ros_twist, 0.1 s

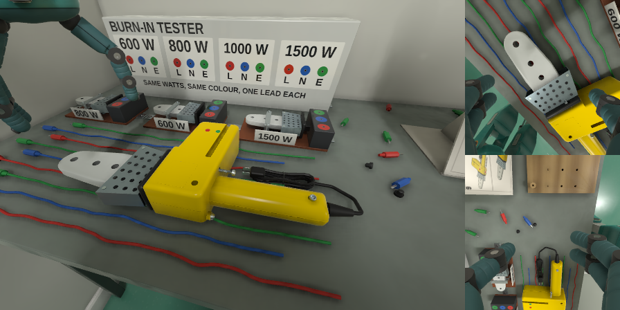R 410 -254 267, 1 0 -100, -100 -6 -1, 64, tips 0 -41 146, 12 40 147, -12 40 147. L 366 272 146, -1 -1 -100, 80 -60 0, 110, tips 0 64 146, 12 -63 147, -12 -63 147. Base. Head 14 40. Camera 191 20 246, 75 18 -64, 23 -97 0

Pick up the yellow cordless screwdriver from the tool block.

right_twist: {linear: {x: -0.004, y: -0.136, z: 0.001}, angular: {x: 0.03, y: -0.01, z: -0.74}}
right_gripper: {position: 0.064}
right_thumb: {thumb_x: 0.000, thumb_y: 0.000, thumb_z: 0.000}
right_index: {index_x: 0.000, index_y: 0.000, index_z: 0.000}
right_middle: {middle_x: 0.000, middle_y: 0.000, middle_z: 0.000}
left_twist: {linear: {x: 0.000, y: 0.000, z: 0.000}, angular: {x: 0.00, y: 0.00, z: 0.00}}
left_gripper: {position: 0.109}
left_thumb: {thumb_x: 0.000, thumb_y: 0.000, thumb_z: 0.000}
left_index: {index_x: 0.000, index_y: 0.000, index_z: 0.000}
left_middle: {middle_x: 0.000, middle_y: 0.000, middle_z: 0.000}
cmd_vel: {linear: {x: 0.000, y: 0.000}, angular: {z: 0.00}}
head: {pan: 0.00, tilt: 0.00}
